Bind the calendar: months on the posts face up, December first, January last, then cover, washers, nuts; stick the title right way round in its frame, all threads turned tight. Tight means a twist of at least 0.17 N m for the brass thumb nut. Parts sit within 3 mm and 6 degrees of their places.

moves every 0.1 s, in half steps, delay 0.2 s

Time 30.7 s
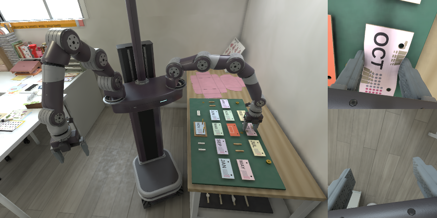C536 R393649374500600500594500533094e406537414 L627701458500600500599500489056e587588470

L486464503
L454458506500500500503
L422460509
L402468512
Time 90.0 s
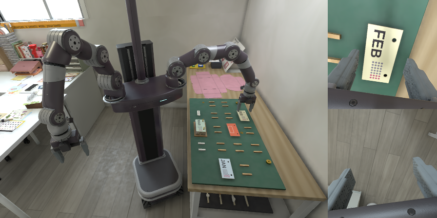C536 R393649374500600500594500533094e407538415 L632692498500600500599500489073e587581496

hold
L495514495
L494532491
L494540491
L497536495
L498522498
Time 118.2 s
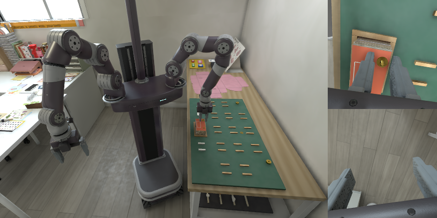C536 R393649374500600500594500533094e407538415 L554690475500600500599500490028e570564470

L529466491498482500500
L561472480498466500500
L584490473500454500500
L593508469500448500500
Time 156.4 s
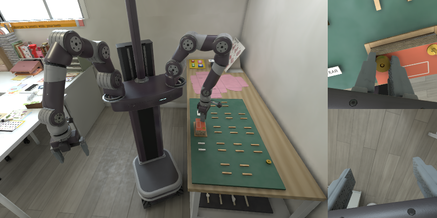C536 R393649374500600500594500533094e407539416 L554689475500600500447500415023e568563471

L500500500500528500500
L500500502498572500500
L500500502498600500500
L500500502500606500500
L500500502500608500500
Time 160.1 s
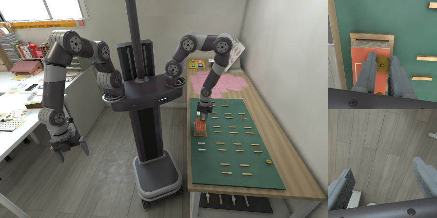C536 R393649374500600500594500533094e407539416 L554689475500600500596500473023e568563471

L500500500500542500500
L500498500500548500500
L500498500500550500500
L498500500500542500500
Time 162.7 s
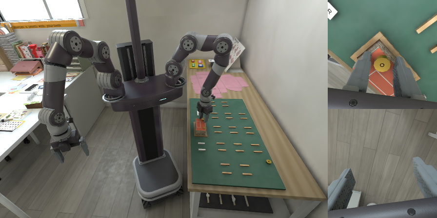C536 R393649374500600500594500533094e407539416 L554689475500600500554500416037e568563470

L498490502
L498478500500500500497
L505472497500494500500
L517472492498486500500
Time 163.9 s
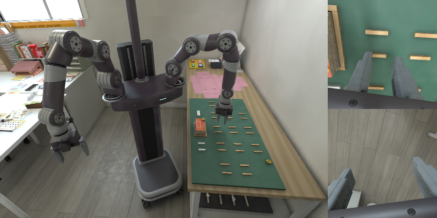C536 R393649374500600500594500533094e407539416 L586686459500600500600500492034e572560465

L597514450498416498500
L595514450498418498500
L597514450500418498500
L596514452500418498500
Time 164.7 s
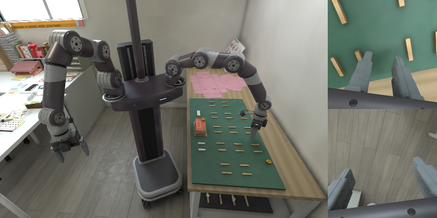C536 R393649374500600500594500533094e407539417 L627693437499600500543500590034e583586458

L517502492
hold
hold
hold
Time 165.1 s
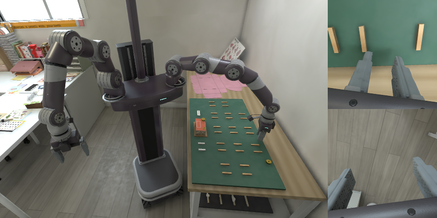C536 R393649374500600500594500533094e407539417 L632694434500600500532500595034e583592458

hold
hold
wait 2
B502499500
B511495500
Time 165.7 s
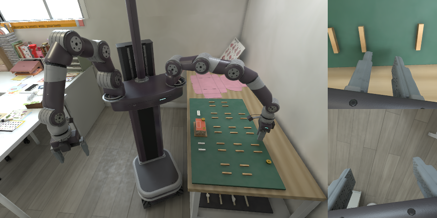C536 R393649374500600500594500533094e407539417 L632694435500600500533500595034e583591458

L496498501 B525489500
L497498495 B538482500
B546478500
B550477499
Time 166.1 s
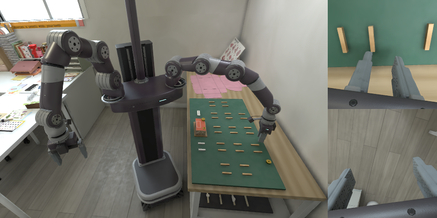C536 R392648365500600499594501533094e406539406 L630693425500600499533501595034e582591447

L498498500500498500500 B549478499
B543480500
B532485500
L499496506 B517492500
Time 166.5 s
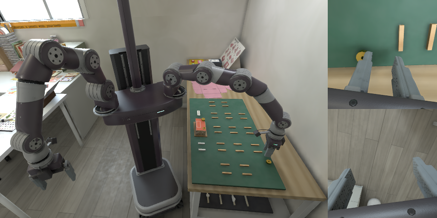C536 R389649339500600500594500533094e404539383 L628694400500600500532500595034e580591424

hold
hold
hold
hold
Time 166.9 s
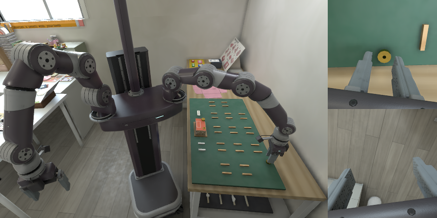C536 R388649336500600500595500533094e403538379 L627693396500600500532500595034e580591419

hold
hold
hold
hold
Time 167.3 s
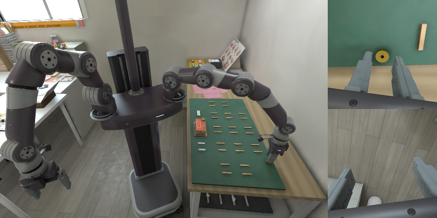C536 R389649335500600500595500533094e403539378 L628694396500600500532500595034e579591419

hold
hold
L502512500
L504526501
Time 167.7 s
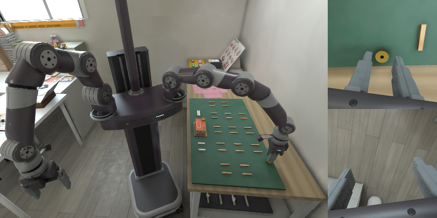C536 R389649336500600500595500533094e403539378 L628694396500600500532500595034e579591419

L502534502
L500532502
L498520502
L498506502500500500487
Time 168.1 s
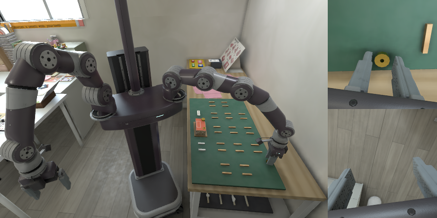C536 R389649335500600500595500533094e403539378 L629701396500600500532500595034e580599419

hold
L498498500
hold
L498496500500500500496
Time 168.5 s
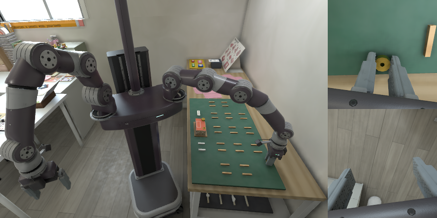C536 R389649335500600500595500533094e403539378 L629702396500600500532500595024e580600419

L498484502
L493468506500496500500
L470460523500478500500
L447458545500456500500
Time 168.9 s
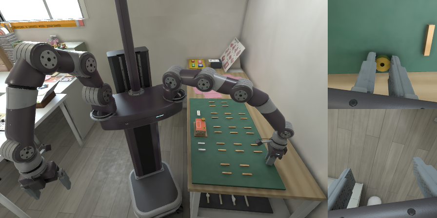C536 R389649335500600500595501533094e403539378 L628699396500600500531500595024e580597419

L429466559500442500500
L418476566500434502500
L416482566501432504500
L417484568501430504500
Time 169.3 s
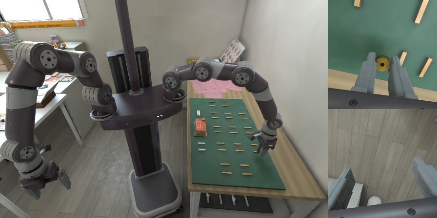C536 R389649336500600500595500533094e403539378 L614692408501600499491501600024e577577424

L417484568502430502500
L417484568502430502500
L417484568500430502500
L417486568500432502500
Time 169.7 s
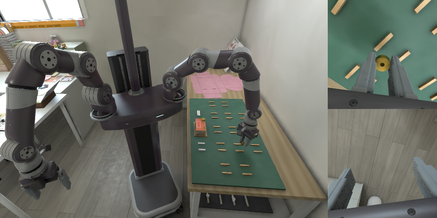C536 R389649335500600500595500533094e403539378 L596688422501600500442501581024e573565431

L417486568500432502500
Re500500502 L417484568502430502500e492472539
Re501500504 L417484568502430500500e497476542
Re501500504 L417486568500430500500e497482550
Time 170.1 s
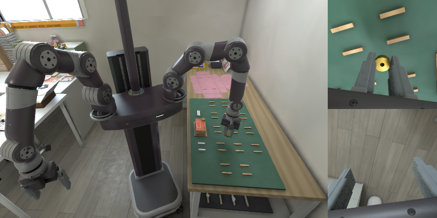C536 R389649335500600500595500533094e403539378 L579685437500600500409500542024e570558439

L415490568500432502500
L419492567500434502500
L427496559502440500500
L441498548502452502500
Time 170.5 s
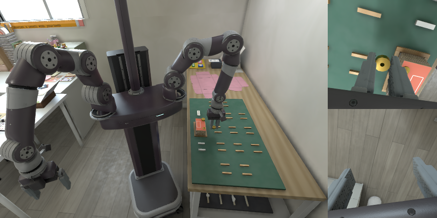C536 R389649335500600500595500533094e403539379 L561682451500600499400500491024e568555452

L458500534502468502500
L476500522502482500500
L488500509
L497500503
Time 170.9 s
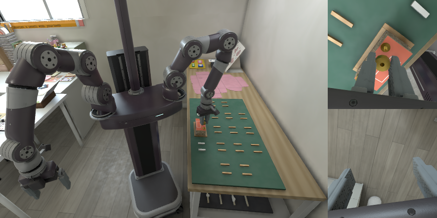C536 R389649336500600500595500533094e403539379 L551682459500600500406500465024e567557462

hold
hold
hold
hold
hold
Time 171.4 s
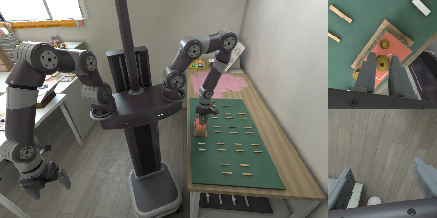C536 R389649336500600500595500533094e403539379 L551682459500600500406500465024e567557462

hold
L502500500
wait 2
L498498502
L500500492
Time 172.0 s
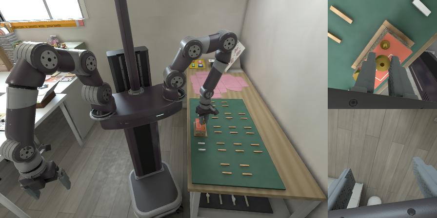C536 R389649336500600500595500533094e403539379 L551682459500600500406500465024e567557462

L506504474
L508508472
L505510485
L502508498498500500500
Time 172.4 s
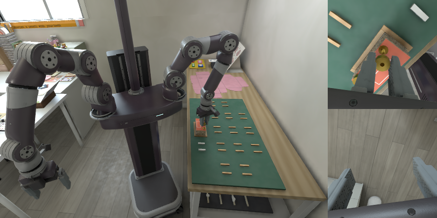C536 R389649336500600500595500533094e403539379 L552683455500600501406500465024e568558456

hold
hold
hold
hold
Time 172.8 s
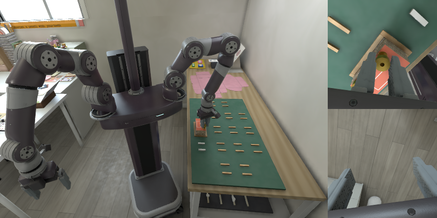C536 R389649336500600500595500533094e403539379 L553685454500600500406500465024e569559456

hold
L498502500
L498504500
L500508500
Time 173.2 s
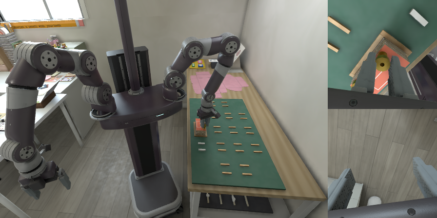C536 R389649335500600500595500533094e403539379 L552685454500600500406500465024e569560456

L500510500
L498512500
L498512502500506500500
L498508502500544500500
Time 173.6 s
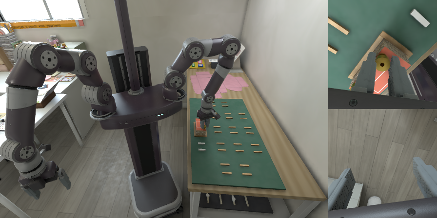C536 R389649335500600500595500533094e403539379 L552687454500600500406500465024e570562456

L500502500500584500500
L500502500500600500500
L500502500500604500500
L500502500500604500500
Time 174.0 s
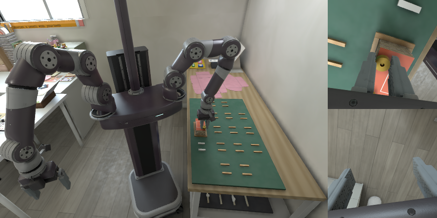C536 R389649336500600500595500533094e403539379 L552688454500600500401500516024e570563456

L500502500500604500500
L500502500500604500500
L500502500500606502500
L500502500500604502500
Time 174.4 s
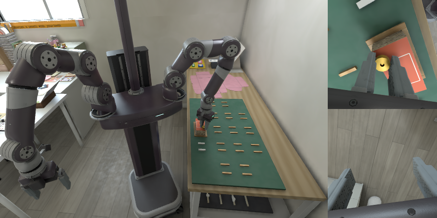C536 R389649336500600500595500533094e403539379 L552688454500600500442500582023e570563456

L500502500500606500500
L500502500500606500500
L500502500500604500500
L500502500500604500500
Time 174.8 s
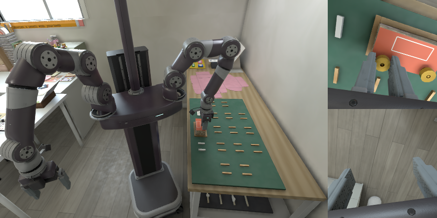C536 R389649336500600500595500533094e403539379 L552688455500600500518500598023e570563456

L500502500500606502500
L500502500500606502500
L500502500500604500500
L500502500500606500500
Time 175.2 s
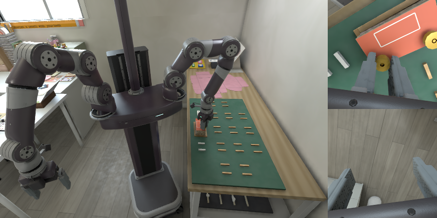C536 R389649336500600500595500533094e403539379 L552688455500600500583500556023e570563456

L500502500500606500500
L500502500500606500500
L500502500500606500500
L500502500500606500500
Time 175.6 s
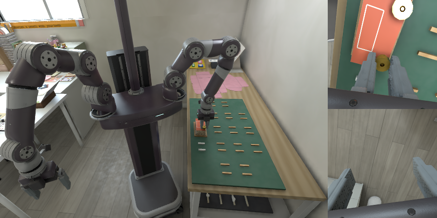C536 R389649336500600500595500533094e403539379 L552688455500600500598500481023e570563456

L500502500500604500500
L500502500500606500500
L500502500500598500500
L500502500500560502500
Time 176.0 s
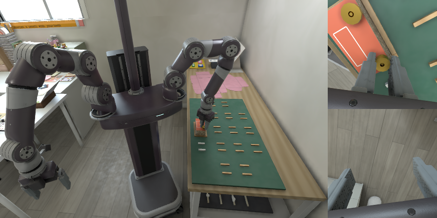C536 R389649335500600500595500533094e403539379 L552688455500600500555500416023e570563456

L500502500500522502500
hold
hold
hold
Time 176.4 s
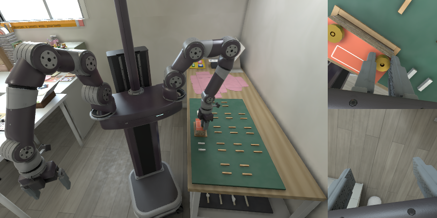C536 R389649335500600500595500533094e403539379 L552688455500600500530500405023e570563456

hold
L500500500
hold
hold
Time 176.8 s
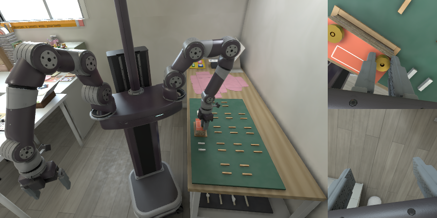C536 R389649336500600500595500533094e403539379 L552688455500600500530500405023e570563456

hold
hold
hold
hold
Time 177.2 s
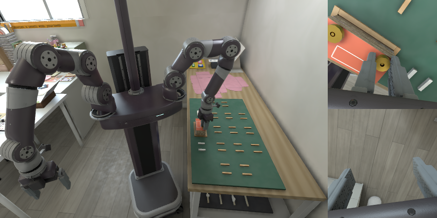C536 R389649336500600500595500533094e403539379 L552688455500600500530500405023e570563456

hold
hold
L500500500500500500510
hold
